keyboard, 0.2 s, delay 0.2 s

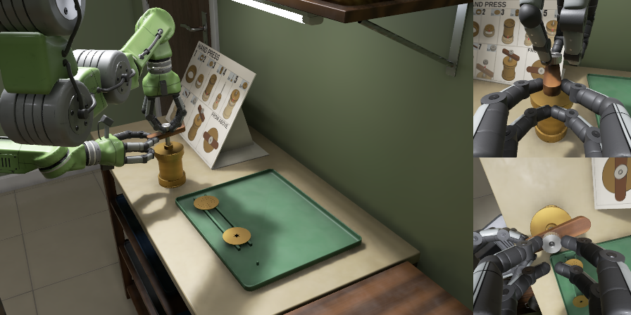R -199 506 1131, 0 100 0, 97 -1 26, 20, tips 18 -18 146, 18 18 146, -18 10 144, -18 -10 144. L -244 552 1115, 77 20 61, 62 0 -78, 16, tips 18 15 146, 18 -16 146, -18 -6 142, -18 5 142. Base. Camera 683, -2 47 88, 100 3 0

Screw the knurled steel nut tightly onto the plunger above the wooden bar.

R> a7 f1 w2 e23 x17 thumb 0 3 -1 index 0 -4 -2 middle 0 -3 -2 ring 0 4 -2 L> x15
